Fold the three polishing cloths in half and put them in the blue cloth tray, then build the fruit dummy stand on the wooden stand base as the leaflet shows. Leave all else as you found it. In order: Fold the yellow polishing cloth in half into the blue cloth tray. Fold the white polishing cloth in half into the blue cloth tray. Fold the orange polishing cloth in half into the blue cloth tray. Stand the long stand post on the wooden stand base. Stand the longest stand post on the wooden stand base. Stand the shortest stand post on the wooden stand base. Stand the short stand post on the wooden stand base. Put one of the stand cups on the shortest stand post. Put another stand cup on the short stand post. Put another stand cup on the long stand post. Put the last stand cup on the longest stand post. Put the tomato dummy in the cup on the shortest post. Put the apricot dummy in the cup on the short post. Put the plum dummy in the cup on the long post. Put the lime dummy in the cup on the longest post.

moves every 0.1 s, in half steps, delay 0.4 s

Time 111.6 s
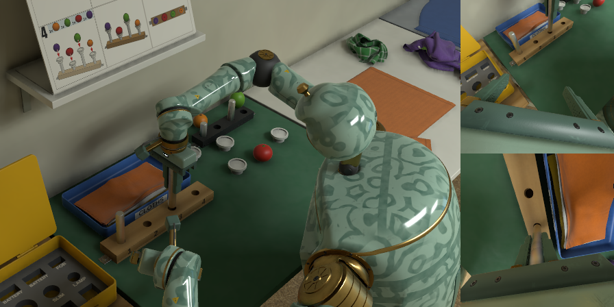C538 R480771561500600500425500566019e533712611 L481762492483567572597525499109e507754388

R503512500
R501512499
R501508499
R500504500
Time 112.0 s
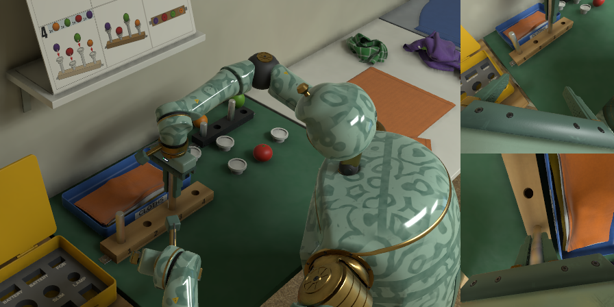C538 R480774561500600500425500566019e532714611 L481762492483567572597525499109e507754388

hold
hold
hold
R501506499
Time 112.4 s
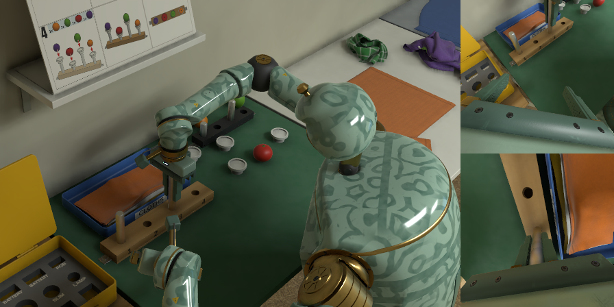C538 R480777561500600500425500566019e532715611 L481762492483567572597525499109e507754388

R503516500
R503522500
R503530500
R503540500
R503548500
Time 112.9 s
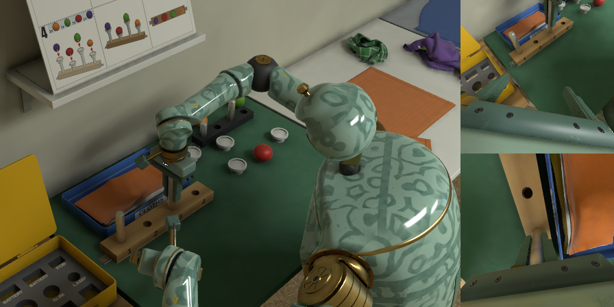C538 R480778561500600500425500566019e532716611 L481762492483567572597525499109e507754388

R504542502
hold
hold
R504546502
